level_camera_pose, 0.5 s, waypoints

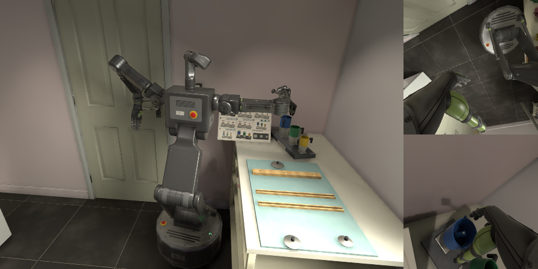R 642 591 1642, -1 100 -1, 86 1 51, 94, tips 15 -8 124, 23 101 125, 6 102 125, -10 41 66, -22 39 59. L -428 623 1513, 12 30 -95, 19 -94 -27, 96, tips 15 12 123, 21 -106 124, 4 -106 125, -13 -107 122, -28 -104 102. Base. Camera 785, 1 42 91, 100 -2 0
R660648660499600499586501551094t500500500i500500500m500500500r500500500l500500500 L393656628512530405519406473096t500500500i500500500m500500500r500500500l500500500 B500500500

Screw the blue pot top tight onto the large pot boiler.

R661647661500600501524499597094
